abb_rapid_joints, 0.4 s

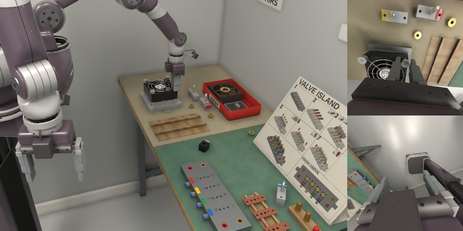R joints 45 12 4 148 1 15 41, 218 -343 299, 0 0 -100, -100 -6 0, 94. L joints 30 56 43 42 0 40 166, 482 427 99, 0 0 -100, 26 -96 0, 26. Torso joints 914. Base. Camera 452 -876 799, 2 84 -55, 100 0 2
T_ROB_R: MoveAbsJ [44.9,12.5,3.9,147.9,0.6,15.4,40.9], vmax, fine, tool0;
T_ROB_R: g_MoveTo 94.0;
T_ROB_L: MoveAbsJ [29.5,55.6,42.7,42.1,0.2,39.6,165.7], vmax, fine, tool0;
T_ROB_L: g_MoveTo 25.6;
Set_torso [913.5];
Set_base [0.0,0.0,0.0];

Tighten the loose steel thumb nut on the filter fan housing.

T_ROB_R: MoveAbsJ [44.9,12.4,3.9,147.9,0.6,15.4,40.8], vmax, fine, tool0;
T_ROB_L: MoveAbsJ [29.5,55.5,42.3,43.0,0.0,39.1,122.7], vmax, fine, tool0;
T_ROB_L: g_MoveTo 0.0;
